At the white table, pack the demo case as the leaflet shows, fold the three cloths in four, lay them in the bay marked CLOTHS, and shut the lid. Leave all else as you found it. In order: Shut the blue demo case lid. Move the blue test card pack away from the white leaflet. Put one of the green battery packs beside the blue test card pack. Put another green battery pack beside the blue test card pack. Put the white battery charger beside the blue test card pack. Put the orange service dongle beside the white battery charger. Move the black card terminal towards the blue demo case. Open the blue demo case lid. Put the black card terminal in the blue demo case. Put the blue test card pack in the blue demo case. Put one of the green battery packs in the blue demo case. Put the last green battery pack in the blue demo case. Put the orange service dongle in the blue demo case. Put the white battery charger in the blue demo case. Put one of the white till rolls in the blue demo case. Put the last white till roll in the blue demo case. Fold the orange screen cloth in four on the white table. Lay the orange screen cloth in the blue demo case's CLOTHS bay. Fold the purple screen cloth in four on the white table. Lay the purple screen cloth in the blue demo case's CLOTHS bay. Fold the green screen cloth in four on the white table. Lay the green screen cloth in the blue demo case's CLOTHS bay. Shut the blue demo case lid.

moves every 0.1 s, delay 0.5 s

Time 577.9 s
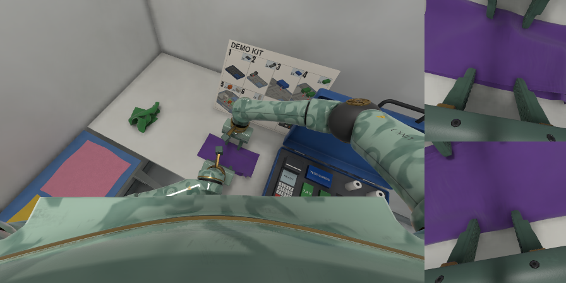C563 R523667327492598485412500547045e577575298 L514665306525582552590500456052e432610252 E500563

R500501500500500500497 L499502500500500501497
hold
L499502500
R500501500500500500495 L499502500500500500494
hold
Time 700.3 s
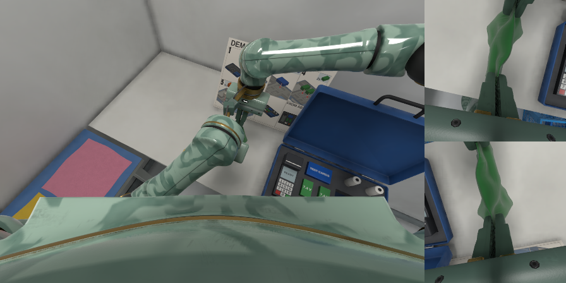C563 R523617323493599484410500544003e591541305 L513616302517592535590500457004e451608257 E500563

hold
hold
hold
Le494498509
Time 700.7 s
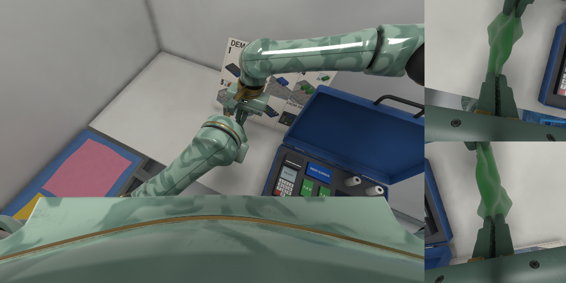C563 R523617323493599484410500544003e591541305 L513616302517592535590500457004e451608257 E500563

Le487495520
Le484492526
Le485491526
hold
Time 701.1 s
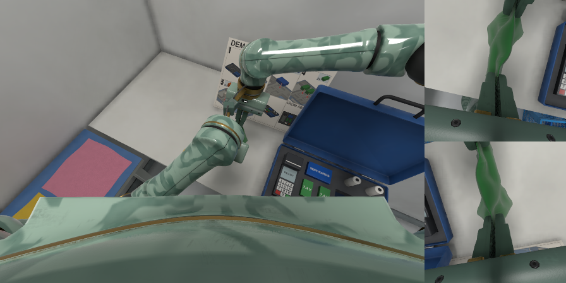C563 R523617323493599484410500544003e591541305 L513616302517592535590500457004e451608257 E500563

hold
hold
hold
B500500495
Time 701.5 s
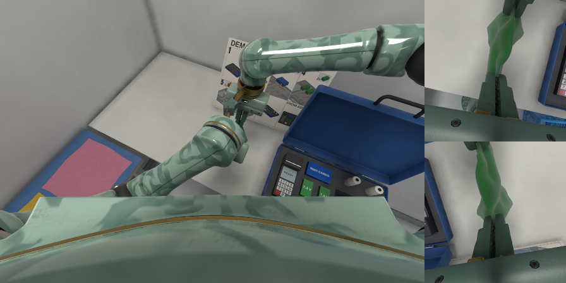C563 R523617323493599485410500544003e591541305 L513616302517592536590500457004e446606264 E500563

B500500488
B500499480
B500499472
B501499465
